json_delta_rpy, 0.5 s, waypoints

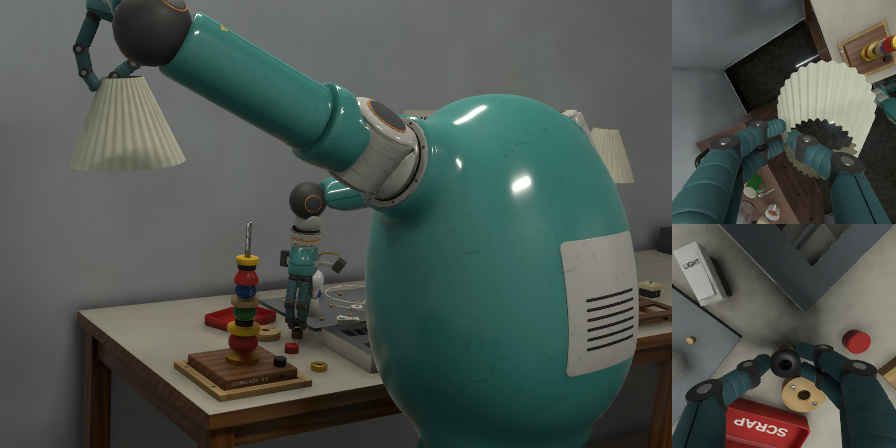R 478 -79 40, 0 0 -100, -57 82 0, 24, tips 0 -21 145, 12 19 147, -12 21 147. L 390 424 502, 13 17 -98, -61 -76 -22, 0, tips 0 9 146, 12 -6 147, -12 -6 147. Base. Camera -885 1181 601, 70 -69 -19, -69 -72 7

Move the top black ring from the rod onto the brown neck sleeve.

{"right": {"position": {"x": 0.4, "y": 0.3, "z": -9.3}, "rotation": {"roll": 0.3, "pitch": -0.3, "yaw": 0.0}, "grip": 0.23, "thumb": {"thumb_x": 0.0, "thumb_y": -3.2, "thumb_z": 0.3}, "index": {"index_x": 0.0, "index_y": 3.2, "index_z": 0.1}, "middle": {"middle_x": 0.0, "middle_y": 3.3, "middle_z": 0.1}}, "left": {"position": {"x": 0.0, "y": 0.1, "z": 0.2}, "thumb": {"thumb_x": 0.0, "thumb_y": -6.5, "thumb_z": -2.5}, "index": {"index_x": 0.0, "index_y": 5.7, "index_z": -2.6}, "middle": {"middle_x": 0.0, "middle_y": 6.5, "middle_z": -2.9}}, "base": {"forward": -0.1, "left": 0.0, "turn_left": 0.0}}
